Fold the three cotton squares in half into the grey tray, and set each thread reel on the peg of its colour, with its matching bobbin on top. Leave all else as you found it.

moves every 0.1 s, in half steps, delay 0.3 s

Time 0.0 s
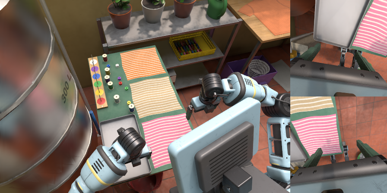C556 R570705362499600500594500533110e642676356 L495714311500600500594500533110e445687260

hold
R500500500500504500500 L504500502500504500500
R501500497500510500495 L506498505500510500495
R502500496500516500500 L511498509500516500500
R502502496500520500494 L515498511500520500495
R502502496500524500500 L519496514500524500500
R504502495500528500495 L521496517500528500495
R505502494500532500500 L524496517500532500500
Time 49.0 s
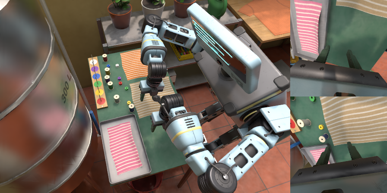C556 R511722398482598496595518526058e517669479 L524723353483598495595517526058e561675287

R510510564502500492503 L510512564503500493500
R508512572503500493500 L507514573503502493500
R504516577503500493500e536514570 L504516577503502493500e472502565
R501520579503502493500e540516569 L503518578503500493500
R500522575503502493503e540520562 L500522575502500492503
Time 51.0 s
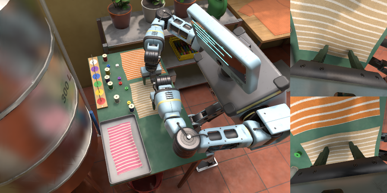C556 R515743439499600500597501526064e534685514 L527744394500600500596500526064e546687321

R497514499 L497514499
R497518499 L494516499
R497516499 L494516499
R499512498 L497512499
R500510500 L500510500
hold
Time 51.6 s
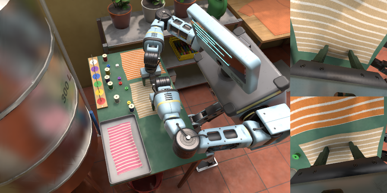C556 R515746439499600500597501525064e534686513 L526747394500600500596500526064e546689321

R499508498500500500495 L500510500502500499495
L500508500
hold
hold
R500506500500500500494 L500508500499500498495
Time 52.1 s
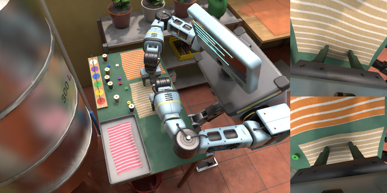C556 R515746439499600500597500526060e534686513 L526747394500600500596500527059e546689320

hold
R498506501500500500496 L502508499501500497495
R498508501
R498508501500500500494 L503508501502500499495
hold
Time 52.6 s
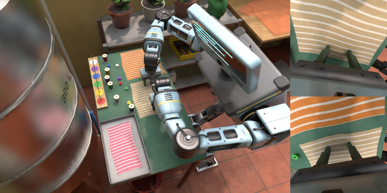C556 R515746439499600500597500526051e534686513 L526747394500600500596500527050e546689321

R500506500500500500495 L503508501499500498495
hold
R498508501500500500495 L502508499501500497494
hold
R498508501500500500494 L502508499500500500496
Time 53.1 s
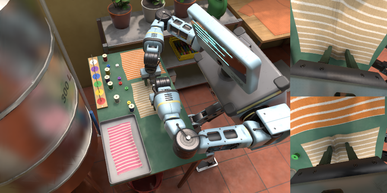C556 R515746439499600500597500526042e534686513 L526747394500600500596500527041e546689321

hold
R498506501500500500495 L502508499501500497494
hold
R498508501500500500495 L500510500499500498496
hold
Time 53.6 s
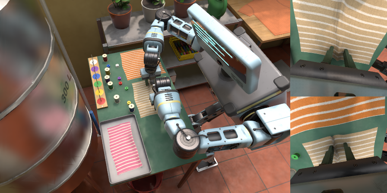C556 R515746439500600500597500526028e534686513 L526747394500600500596500526027e546689320

R498508501500500500494 L503508501499500498494
hold
R500508500500500500495 L502508499502500499496
hold
R501506502502500499494 L502508499499500498494
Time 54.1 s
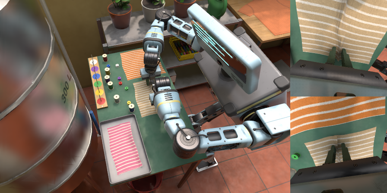C556 R515746439500600500597501526019e534686513 L526747394500600500596500527018e546689321

L502508499499500498500
R501508502500500500497 L503508501501500497497
hold
hold
L502508499500500500500
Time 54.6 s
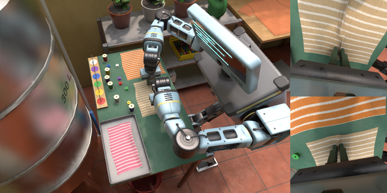C556 R514746439499600500597501526005e534686513 L526747394500600500596500527003e546689321

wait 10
L502510499
R504510502
L502508499
R504508502
hold
hold
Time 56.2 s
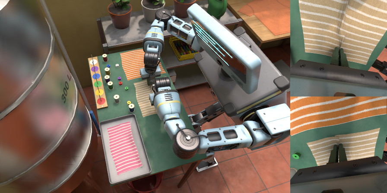C556 R514746439498600500597502526005e534686513 L526747394500600500596500527003e546689320

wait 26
R504510502
hold
R504508502
hold
hold
hold
hold
hold
hold
hold
hold
hold
R504502502 L502506499
R504496502501500497520 L502502499
R501488502 L502496499499500498495
R500484500500500500540 L502492499
R503488501500500500526 L500488500
R507492503 L500488500
R509496503 L500490500
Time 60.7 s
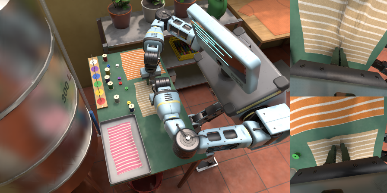C556 R515744439499600500597501526031e534685513 L526747394500600500596500527002e546689321

R511498502 L500494500
L500496500
hold
hold
hold
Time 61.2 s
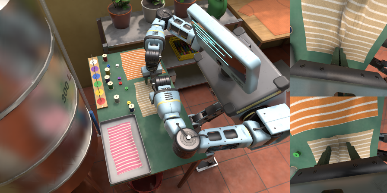C556 R517743440499600500597501526050e535685514 L526744394500600500596500527002e546688321

L500496500
L500490500
L502486499
L502484499
L502482499
L502480499
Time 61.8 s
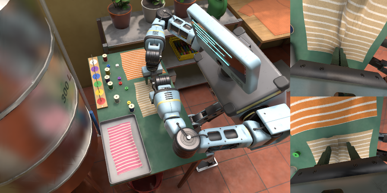C556 R517743440499600500597501526050e535685514 L526743394500600500596500527002e546687320

L501480497
L501482497
L502482499
L502482499
L502484499
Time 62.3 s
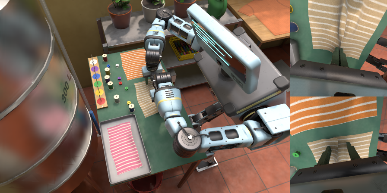C556 R517743440500600500597501526050e535685514 L527737394500600500596500527002e546684320

L502488499
hold
hold
L500500500
hold
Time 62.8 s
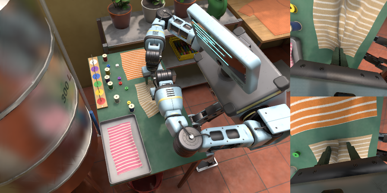C556 R517743440500600500597501526050e535685514 L527733393500600500596500527002e546682320

R500502500500500500496
R502502492
R504502485500500500493
R504502481
R504504481
R502508489
R501510497
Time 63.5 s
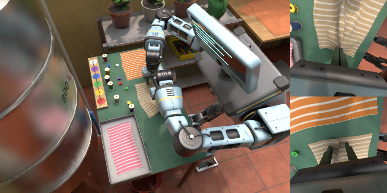C556 R517743438500600500597500526040e533685512 L527733393500600500596500527002e546682320

hold
R500502500
hold
hold
R500502500
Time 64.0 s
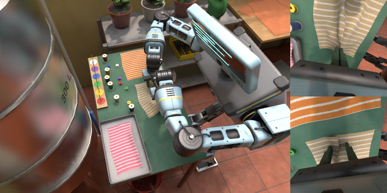C556 R518745436499600500597501526040e532686511 L527733393500600500596500527002e546682320

R500506500
R500508500
R500508500
R500508500
hold
R500508500500500500493
R500506500
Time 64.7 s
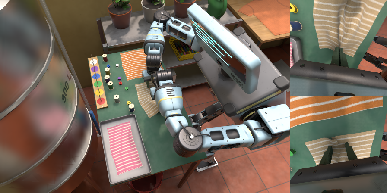C556 R518746436499600500597501526040e532686511 L527733393500600500596500527002e546682320

hold
hold
R500504500500500500496
hold
R501506502
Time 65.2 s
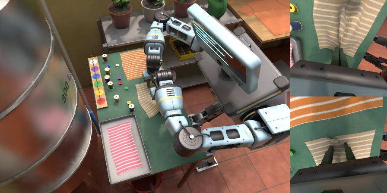C556 R518746436499600500597501526034e532686511 L527733393500600500596500527002e546682320

hold
R501504502502500499494
hold
R501506502
hold
R501506502500500500496
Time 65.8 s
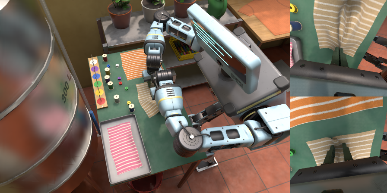C556 R518746436499600500597501526025e531686511 L527733393500600500596500527002e546682320

hold
hold
hold
R501506502501500497495
hold
hold
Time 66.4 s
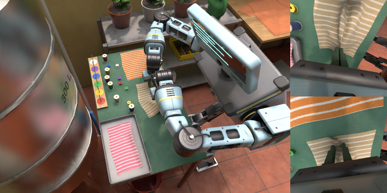C556 R517746436499600500597501526021e532686511 L527733393500600500596500527002e546682320

R504506502
R504506502502500499495
hold
hold
hold
R501506502499500498496
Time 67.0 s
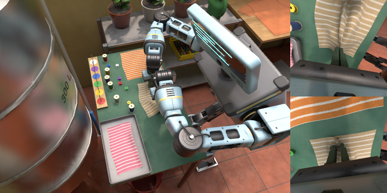C556 R518746436499600500597501526013e531686511 L527733393500600500596500527002e546682320

hold
hold
R501504502502500499500
R501506502502500499495
R501506502500500500495
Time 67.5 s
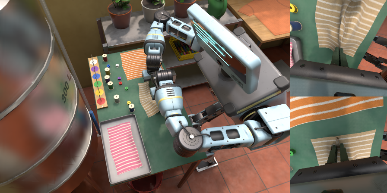C556 R518746436499600499597501526010e532687511 L527733393500600500596500527002e546682320

R501506502500500500505
R500500500
hold
hold
hold
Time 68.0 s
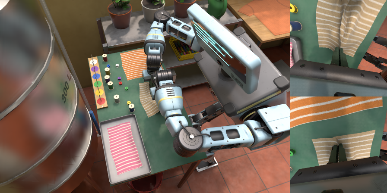C556 R518746436499600500597501526005e532687511 L527733393500600500596500527002e546682320

hold
R500494500500500500507
R500488500500500500514
R500484500
R500484500500500500506
R500486500
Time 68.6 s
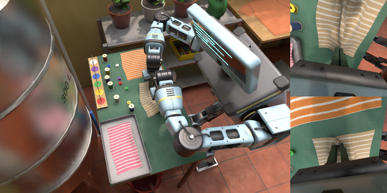C556 R518745436499600500597501526019e532686511 L527733393500600500596500527002e546682320

R500486500500500500504
R500486500 L500494500
R500486500500500500504 L502486499
R499486498 L502484496
R499486498500500500504 L501484497
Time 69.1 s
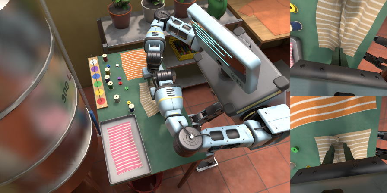C556 R518740436499600500597501526029e532685511 L527733393500600500596500527002e546682320

R500486500 L501484497
R499486503500500500504 L502484499
R498488501 L501484497
R500488500500500500504 L501484497
R502486499 L502484496
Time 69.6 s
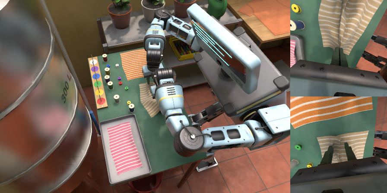C556 R518737436499600500597501526041e532683511 L528728393500600500596500527002e547680319

R500486500 L501486497
L500492500
L500498500
hold
hold
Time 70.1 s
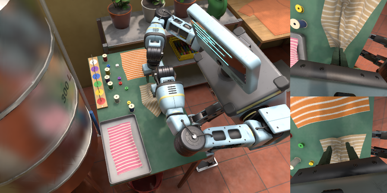C556 R518733436499600500597501526045e532682511 L528725392500600500596499527002e547678319

R498500494500500500493 L504502495
R493500490500500500485 L505506489
R491500487 L504508488
R492500488500500500493 L505506489
R492500488 L505506489
R492500488500500500492 L507506488
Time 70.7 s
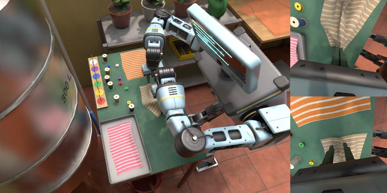C556 R517733434499600500597501526030e531682509 L529726390500600500596500527002e547679317

R492500488 L505508487
R492500488500500500497 L505508489
R494504487 L505510489
R494510487e492494488 L505512489
R492512488 L507512488
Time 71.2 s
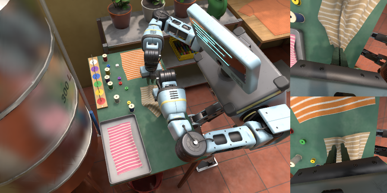C556 R514733431499600500597501526012e528682506 L530727387500600500596500527002e548680313

R492510488500500500496 L507512488
R495512489 L504512488
R494512487 L504512488
R494510487 L507512488
R495510489500500500494 L507514488
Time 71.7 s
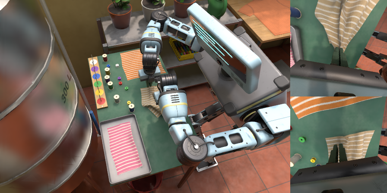C556 R513736427500600500597500526006e526682503 L532731384500600500596500527002e549682310

R493512490 L505512489
R492512488 L505512489
hold
hold
hold
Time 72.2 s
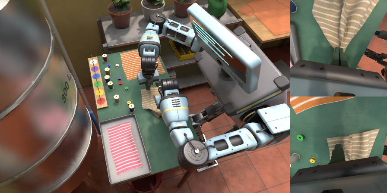C556 R511739424500600500597500526000e524683499 L533734381501600500596499527002e550684307

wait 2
R497506499
R493514500
R490516500
R490516500
R491516501
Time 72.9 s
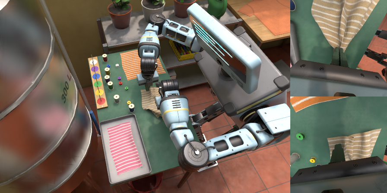C556 R510740424500600500597500526000e523684499 L533734381501600500596499527002e550684307

R491514501
R496508501
hold
R500500500
hold
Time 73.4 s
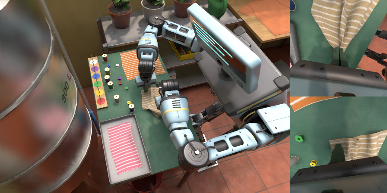C556 R508744424500600500597500526000e523686499 L533734381501600500596499527002e550684307

hold
R500502500
R500504500
R500504500
R499504498
R493504497
R488502493
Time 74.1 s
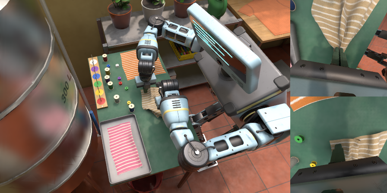C556 R508745424500600500597500526000e523686499 L533734381501600500596499527002e550684307

R487502492
R487504492
R485504493
R484504491
R484504491
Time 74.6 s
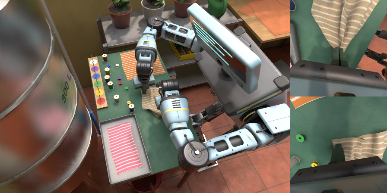C556 R505746423500600500597500526000e522686497 L533734381501600500596499527002e550684307

R484504491
R483504492
R483502492
R484502491
R484504491
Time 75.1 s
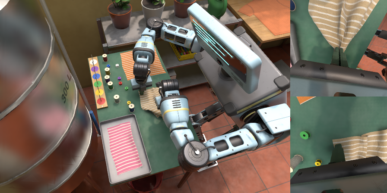C556 R501746420500600500597500526000e520687494 L533734381500600500596500527002e550684307

R484504491
R483502492
R483504492
R484504491
R484504491
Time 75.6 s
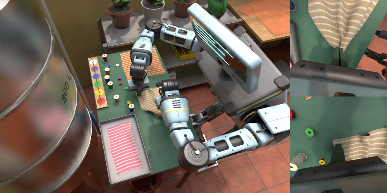C556 R497746418500600500597500526000e519687491 L533734381500600500596500527002e550684307

R483502490
R484504491
R485504493
R489504495
hold
